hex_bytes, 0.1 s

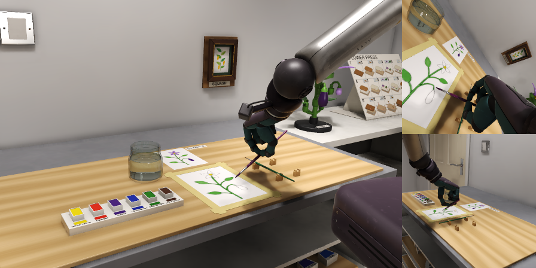R 156 289 813, 23 96 16, -51 -2 86, 0, tips 17 37 106, 19 53 109, 7 44 65, -10 42 58, -21 40 53. Base. Camera 359, 1 28 96, 100 -4 0

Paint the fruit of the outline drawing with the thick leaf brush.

805800812800800800FE9800800800800800800800800800800800800800800800800800800
